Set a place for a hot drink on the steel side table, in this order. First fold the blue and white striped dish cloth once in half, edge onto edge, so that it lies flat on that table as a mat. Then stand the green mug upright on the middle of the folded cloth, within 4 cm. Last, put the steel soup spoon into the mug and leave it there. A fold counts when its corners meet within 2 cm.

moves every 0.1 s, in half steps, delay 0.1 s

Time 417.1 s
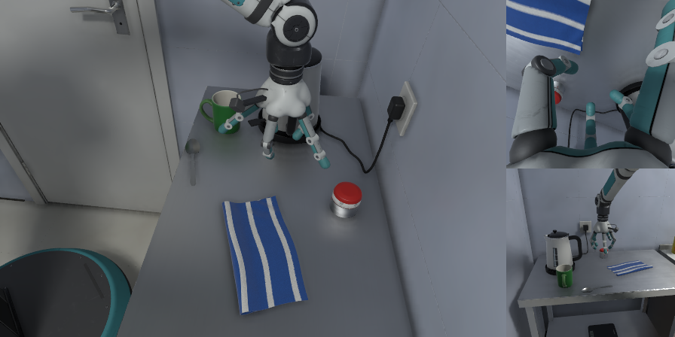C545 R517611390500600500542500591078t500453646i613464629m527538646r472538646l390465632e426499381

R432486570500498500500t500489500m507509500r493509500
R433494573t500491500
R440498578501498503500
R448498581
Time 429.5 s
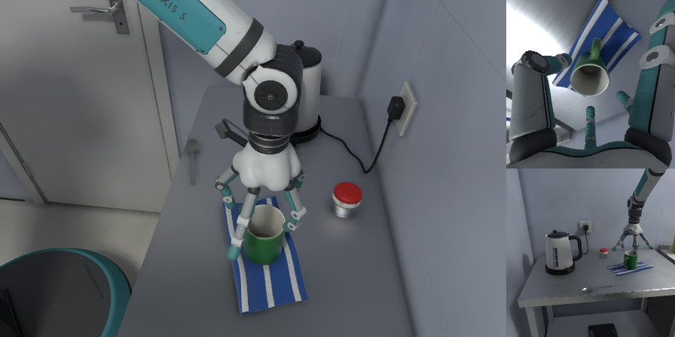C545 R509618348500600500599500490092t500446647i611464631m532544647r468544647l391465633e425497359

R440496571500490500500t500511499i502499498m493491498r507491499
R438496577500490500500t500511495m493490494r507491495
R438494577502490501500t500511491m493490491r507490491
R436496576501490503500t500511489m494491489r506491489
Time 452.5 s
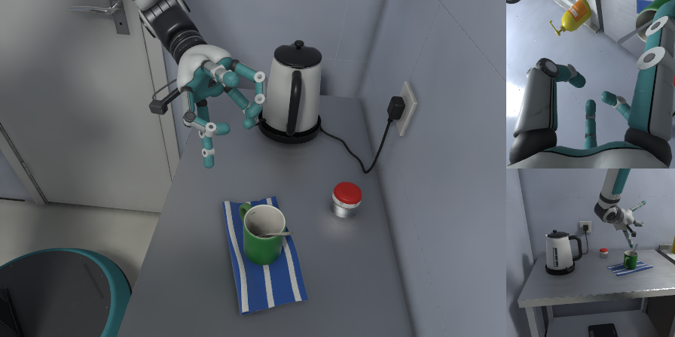C545 R501580354555536425581500559035t500474632i609464633m515521632r485521632l390464632e411473387

hold
hold
hold
hold
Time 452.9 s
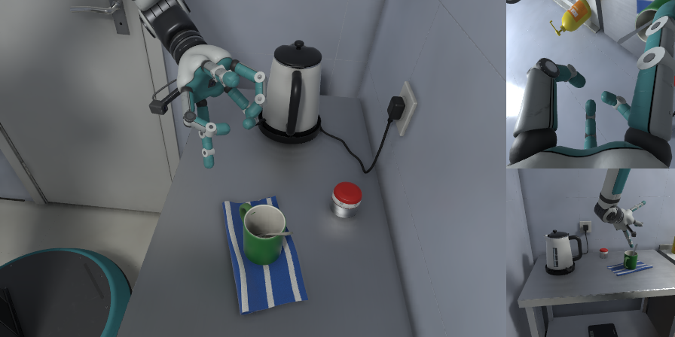C545 R501580354555536425581500559035t500474632i609464633m515521632r485521632l390464632e411473387

done
